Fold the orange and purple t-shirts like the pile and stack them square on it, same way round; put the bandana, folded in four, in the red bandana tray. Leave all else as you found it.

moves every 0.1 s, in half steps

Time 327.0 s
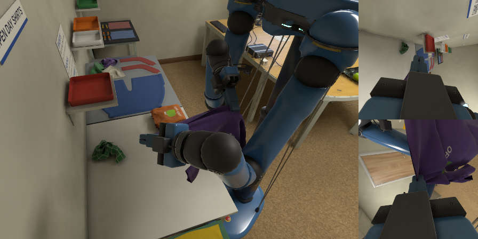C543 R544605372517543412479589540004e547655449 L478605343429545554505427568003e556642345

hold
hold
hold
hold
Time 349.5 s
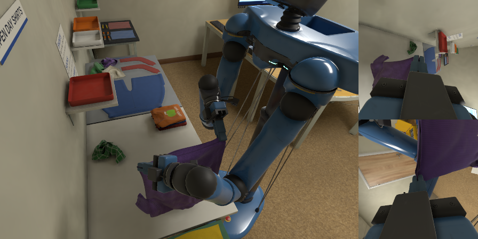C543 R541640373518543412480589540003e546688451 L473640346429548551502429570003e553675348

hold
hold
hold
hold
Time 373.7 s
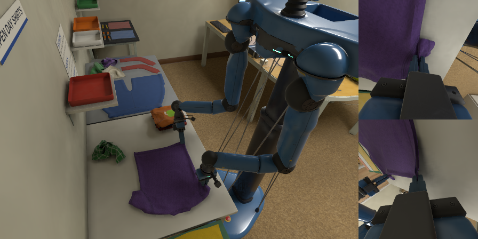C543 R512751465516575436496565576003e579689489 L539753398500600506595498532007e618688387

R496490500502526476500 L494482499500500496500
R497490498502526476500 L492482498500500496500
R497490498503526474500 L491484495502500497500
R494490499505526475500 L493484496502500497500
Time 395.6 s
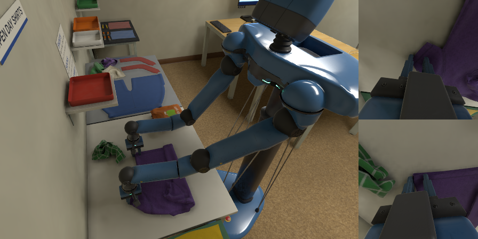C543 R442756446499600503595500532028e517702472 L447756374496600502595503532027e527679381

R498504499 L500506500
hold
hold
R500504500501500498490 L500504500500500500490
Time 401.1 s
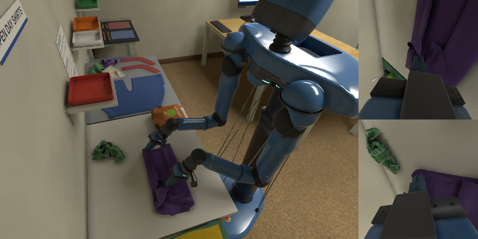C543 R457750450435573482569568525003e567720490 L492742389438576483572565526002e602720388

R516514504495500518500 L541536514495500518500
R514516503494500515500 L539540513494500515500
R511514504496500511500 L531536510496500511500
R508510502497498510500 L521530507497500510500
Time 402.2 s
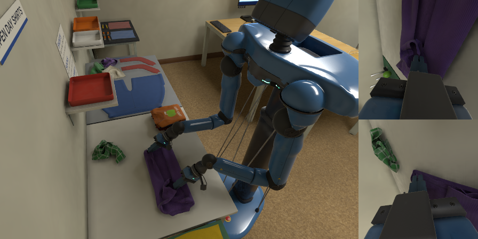C543 R461753451426564478560577522003e578720494 L500752392429567480564574523002e619719384

R500496500501500498519 L503498502500500500520
R500494500503502495500 L508496502501500498500
R503494502504502489500 L511494504503500490500
R508498502506500481500 L513494505504500484500
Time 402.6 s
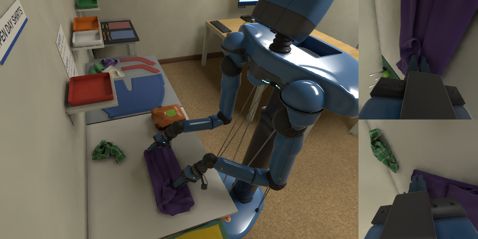C543 R461752451429568480564574523007e576720493 L501751392431570480566571524019e619719384

R510500503508500474500 L510494503506500481500
R510500503509502473500 L510496503508500477500
R515502506509500471500 L511496504509500475500
R519502506509500471500 L516500504508500474500
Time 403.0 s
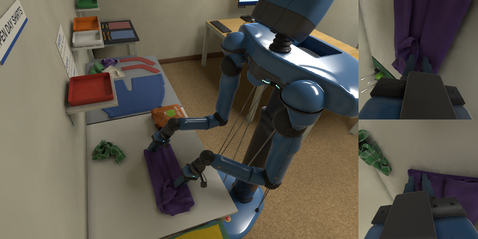C543 R463753452444582485577558527022e569720490 L504750393444581485577558527022e614720386

R523502508511500472500 L521500507508500474500
R526502508511500472500 L525500509509500475500
R528498507509502471500 L527496509509500475500
R528488507509502473500 L529488505508502474500
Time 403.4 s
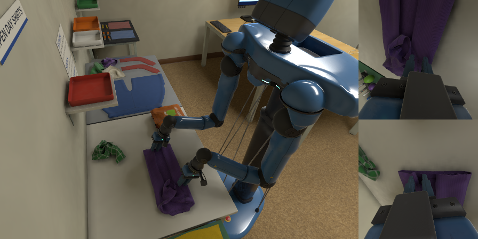C543 R469753453463592492588538530022e562720488 L509750395460591490586541530022e608720387

R527466501508500477500 L527470501507502479500
R521448496504500484500 L525456496506500485500
R516448493503500490500 L519456495503498490500
R511460492503500495500 L513466493501500494500
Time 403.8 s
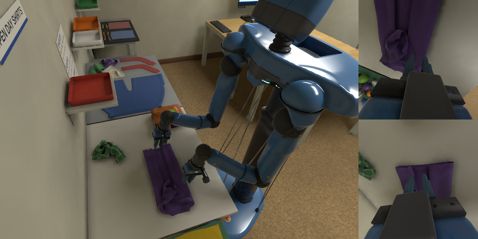C543 R474744453475597496592525531022e556719485 L515742394471596494590529531022e603720388

R505478496 L506482497
L501494498
hold
L500500500
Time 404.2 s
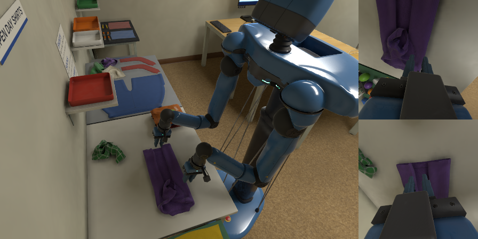C543 R474741452476597496592524531022e554719484 L515740394472596495591528531022e602720388

R500498500
R502488501e500490500 L502490501e500490500
R502474501e500474500 L500474500e500474500
R500460500e498462499 L500458500e497462501
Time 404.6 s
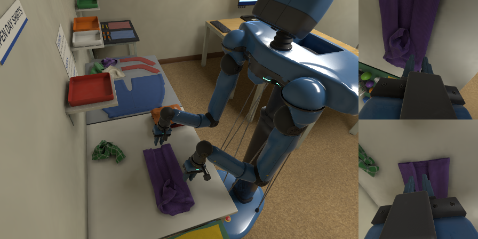C543 R474737452476597496592524531022e554716484 L515736394472596494591528531022e602718388

R500452500e497458498 L500450500e496460500
R500450500e497458498 L500452500e496460500
R500456500e498460499 L500458500e498460499
R500468500e503460502 L500468500e504460500
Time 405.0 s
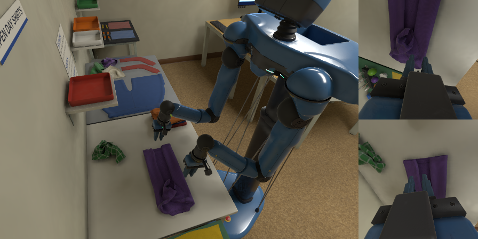C543 R474727452476597496592524531022e553707484 L515726394472596494591528531022e601709388

Re505472503 L500484500e507472499
hold
hold
hold
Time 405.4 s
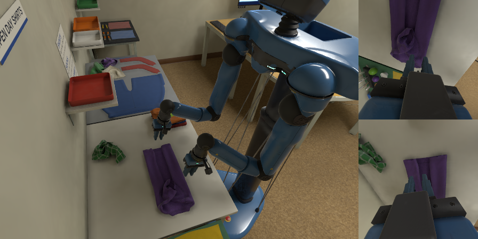C543 R474726452476597496592524531022e554704484 L515725394472596494591528531022e602705388

hold
R504502493500500496540 L482504495501500494490
R506508485499500493540 L462510490503500490500
R507516479500500488540 L442516485505500487500
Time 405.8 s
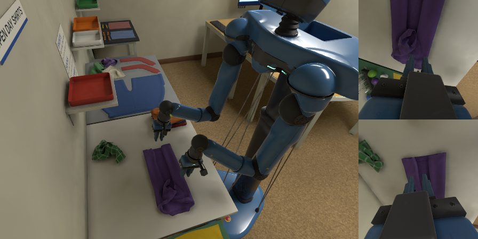C543 R475727450479598496593521531022e553704483 L510726392477597496592523531022e596705389

R509524473501500487540 L430524481505500482500
R509530471502500485540 L430530481505500480500
R511534472502500485540 L435534482504500481500
R512540475502500488533 L441540483505500482500
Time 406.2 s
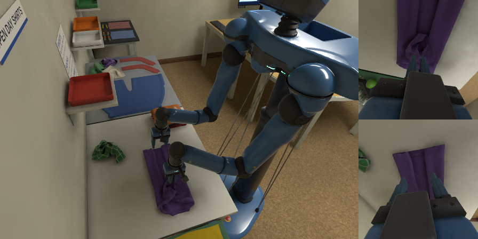C543 R477735444491600497594510531070e550703481 L495734388492600500594507532012e577702388

R511544476502498488500 L449546485504500484500
R507546479502500488500 L461550487502500485500
R505548482503500490500 L471552491501500487500
R504546489502500492500 L481548494500500491500
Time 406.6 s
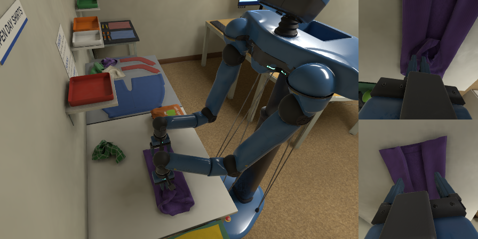C543 R479745440499600500595501532082e548702479 L486745386504600501595496532012e564697387

R503540495 L492542498500500496500
R503534499 L500536500501500498500
R503530499 L503530499
R500524500 L504524500
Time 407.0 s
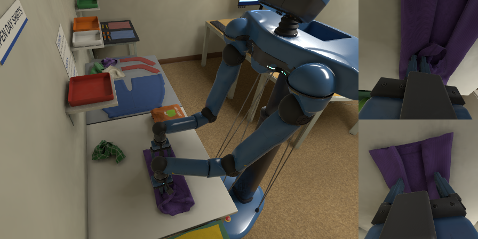C543 R479753439500600500595500532082e548702479 L486753386506600502595494532012e562696387

R500518500 L506518501500500500500
L503510502
hold
hold
hold
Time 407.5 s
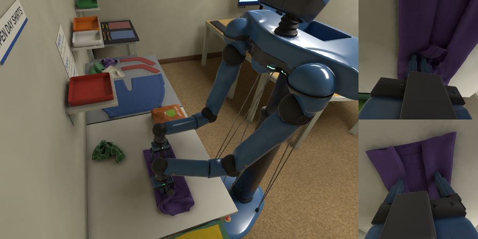C543 R479755439500600500595500532082e548702479 L487755386506600502595494532012e563696387

R500500500
L503500499500500500540
L508500502500500500540
L515498506500500500540
L519498506500500500540
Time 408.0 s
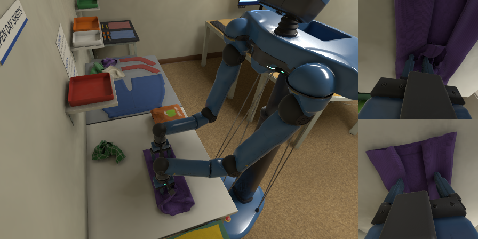C543 R479755439500600500595500532082e548702479 L488754386506600502595494532032e565697387

L521498507500500500540
L523500508500500500538
L521500507
L519500506
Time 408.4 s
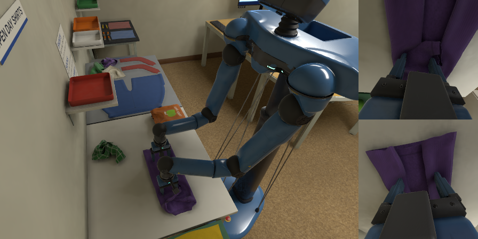C543 R479755439500600500595500532082e548702479 L493754388506600502595494532067e570699388

L517500507
hold
L503500502
hold
hold
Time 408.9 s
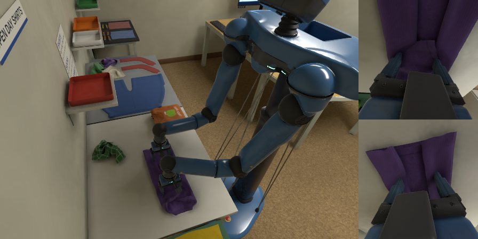C543 R479755439500600500595500532082e548702479 L495754389506600502595494532084e572700388

R500502500 L501502498498500503500
R502506501 L501506498497500510500
L500506500497500510500
L502502501
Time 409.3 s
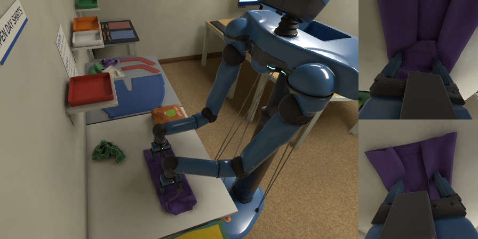C543 R479755439500600500595500532082e549702479 L495755389501600500595499532084e575701388

R499502497501496498500 L504502500499498502500
R496504495501492498500 L512502500500492500500
R496502491500486500500 L522504501500486500500
R494500485500480500500 L531504502500480500500
